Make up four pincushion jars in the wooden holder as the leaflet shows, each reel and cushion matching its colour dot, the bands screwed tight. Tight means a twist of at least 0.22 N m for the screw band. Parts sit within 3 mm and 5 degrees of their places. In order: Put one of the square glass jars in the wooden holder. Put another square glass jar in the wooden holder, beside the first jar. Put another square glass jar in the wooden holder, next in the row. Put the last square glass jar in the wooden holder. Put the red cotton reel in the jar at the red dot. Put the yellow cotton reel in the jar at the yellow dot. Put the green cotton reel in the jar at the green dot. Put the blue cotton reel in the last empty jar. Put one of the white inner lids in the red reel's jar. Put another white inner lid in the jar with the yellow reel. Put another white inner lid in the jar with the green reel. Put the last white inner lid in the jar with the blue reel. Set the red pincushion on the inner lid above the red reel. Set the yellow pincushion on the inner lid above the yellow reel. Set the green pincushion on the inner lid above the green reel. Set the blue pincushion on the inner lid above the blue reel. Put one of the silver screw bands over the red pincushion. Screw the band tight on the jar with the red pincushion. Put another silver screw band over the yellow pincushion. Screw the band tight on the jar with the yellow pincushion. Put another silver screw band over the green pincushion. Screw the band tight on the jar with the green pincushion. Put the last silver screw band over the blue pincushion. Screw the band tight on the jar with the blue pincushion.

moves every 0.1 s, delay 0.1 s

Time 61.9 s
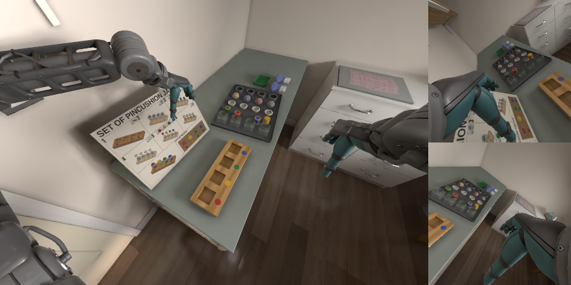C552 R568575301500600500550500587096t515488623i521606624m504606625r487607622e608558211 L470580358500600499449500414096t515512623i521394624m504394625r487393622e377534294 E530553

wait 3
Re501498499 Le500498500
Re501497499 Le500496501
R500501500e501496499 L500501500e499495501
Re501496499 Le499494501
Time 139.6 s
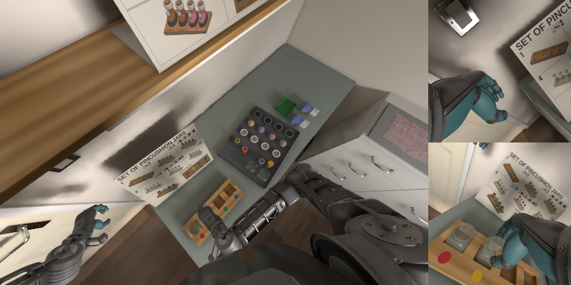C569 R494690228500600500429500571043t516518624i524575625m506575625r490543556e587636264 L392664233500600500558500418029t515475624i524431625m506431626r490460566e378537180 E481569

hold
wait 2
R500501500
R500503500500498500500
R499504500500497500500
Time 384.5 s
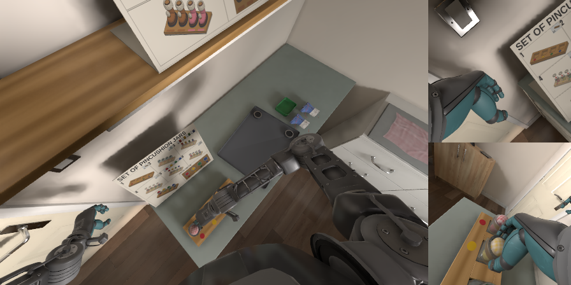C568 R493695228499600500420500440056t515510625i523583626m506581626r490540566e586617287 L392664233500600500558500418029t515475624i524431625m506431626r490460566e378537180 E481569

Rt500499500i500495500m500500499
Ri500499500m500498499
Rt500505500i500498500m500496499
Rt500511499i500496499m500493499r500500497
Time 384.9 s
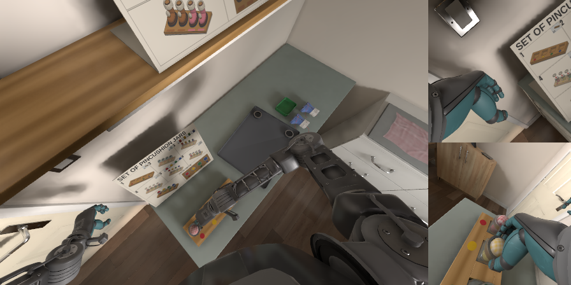C569 R494695228500600500420500440053t515510625i524579626m506579625r490540566e585617288 L392664233500600500558500418029t515475624i524431625m506431626r490460566e378537180 E481569

Rt501514498i500494499m500492498
Rr500500497
R500500500500509500500t501513498i499493499m500491498r500500497
R500500500500523500500t500513499
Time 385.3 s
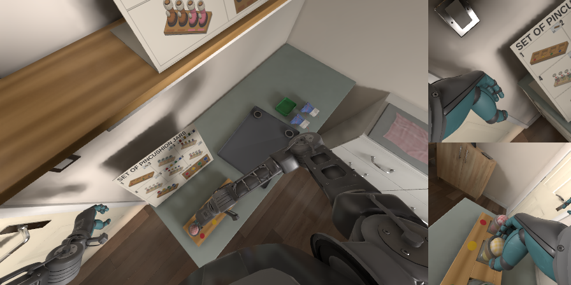C569 R493695228500600500419500441050t515513624i524578625m506577625r490540562e585617288 L392664233500600500558500418029t515475624i524431625m506431626r490460566e378537180 E481569

R501500499500535500500r500500497
R500500499501544500500
R500500500501550500500t502514499r500501497e528532433
R500500500501553500500
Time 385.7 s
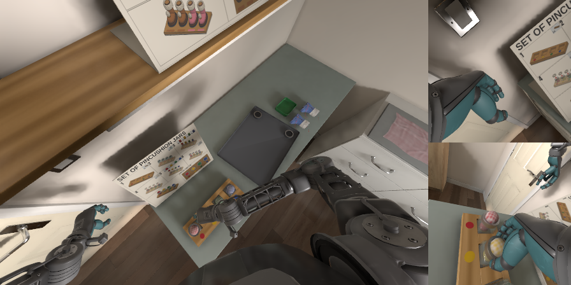C568 R493695228501600499400500493050t514512624i524577625m506577625r490540559e598629270 L392664233500600500558500418029t515475624i524431625m506431626r490460566e378537180 E481569

R500500500501555501500e505525429
R500500500501555501500r500501499
R500500500501555500500e483518434
R500500499501555500500
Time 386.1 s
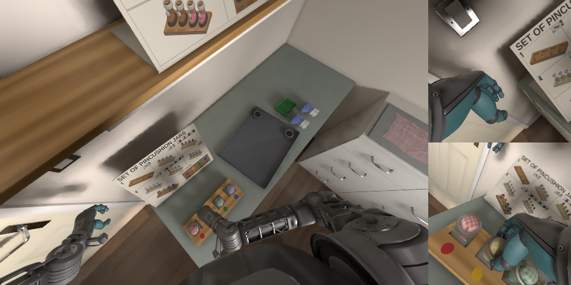C568 R493695229500600499426501567050t514512624i524578625m506577625r490542557e602639240 L392664233500600500558500418029t515475624i524431625m506431626r490460566e378537180 E481569

R499500499502555500500t503514498r500501499e466510440
R500500499501555500500
R500500499501556500500e456501450
R501501499501556500500
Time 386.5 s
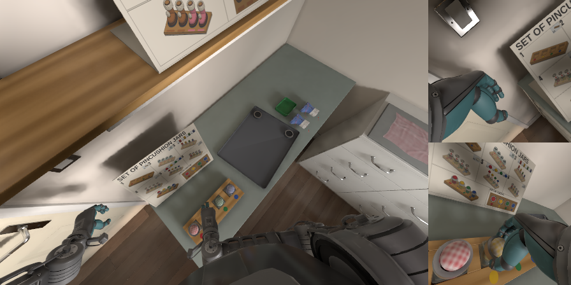C568 R494695229499600499499501600050t515512624i524578625m506577625r490543556e588644215 L392664233500600500558500418029t515475624i524431625m506431626r490460566e378537180 E481569

R500500499500547500500
R500500498500532499500e471496482
R500501499500521499500e480500498
R500500499500518500500e485502505
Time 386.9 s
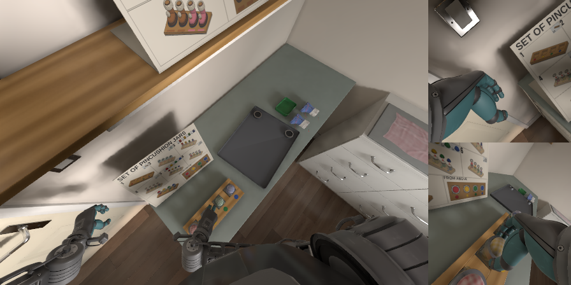C569 R494696229500600500556500583050t516512624i524578625m506577625r490543556e572642201 L392664233500600500558500418029t515475624i524431625m506431626r490460566e377537180 E481569

R500500499500514500500t501507500i500497500m500496499e489502507
Rt499500500i500499500m500499500
Rt500498500i500502500m500502500e499502506
Rt500496500i500504500m500504500
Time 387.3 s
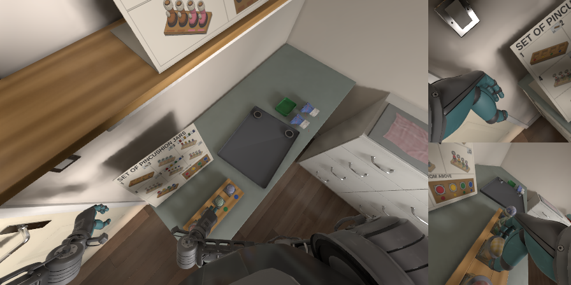C568 R494696228500600500568500573052t516511624i524579625m506577625r490543556e568643203 L392664233500600500558500418029t515475624i524431625m506431626r490460566e378537180 E481569

Rt500493500i500508500m500510500r500499502
Rt500496500r500499505
Rm500505500r500499505
Rr500499506
